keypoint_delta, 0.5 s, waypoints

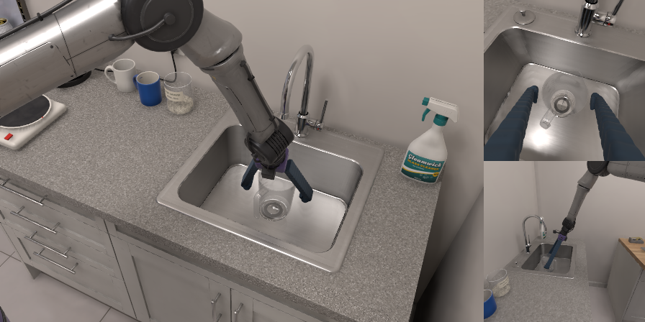R 116 1047 942, 12 89 44, 96 0 -27, 160. Camera 1885, 1 70 71, 100 -1 0

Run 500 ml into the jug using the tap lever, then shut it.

R505403463530500491468500508
